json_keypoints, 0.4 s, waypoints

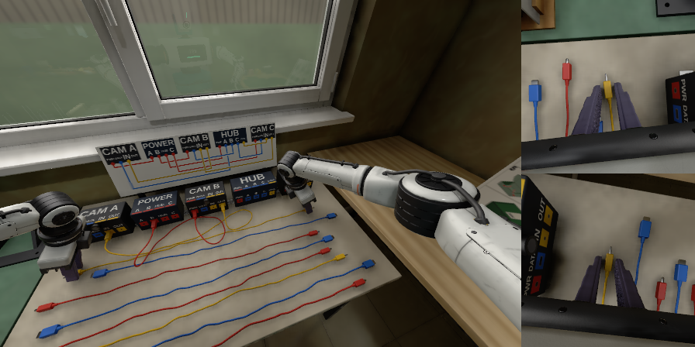R 600 -136 20, 16 -36 -92, -92 -40 0, 23. L 306 561 20, -18 34 -92, 88 47 1, 23. Base. Camera 154 7 563, 76 7 -65, 9 -100 0
{"right": {"points": [581.3, -93.2, 130.4, 619.9, -127.6, 20.0, 580.6, -144.6, 19.8]}, "left": {"points": [327.2, 520.0, 130.8, 324.7, 571.4, 20.3, 287.0, 551.2, 20.0]}, "base": [0.0, 0.0, 0.000]}

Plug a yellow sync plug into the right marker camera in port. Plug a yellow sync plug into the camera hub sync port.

{"right": {"points": [581.3, -93.9, 130.7, 609.5, -132.4, 20.2, 591.2, -140.5, 20.2]}, "left": {"points": [327.8, 519.9, 130.8, 314.7, 565.8, 20.3, 297.0, 556.6, 20.3]}}
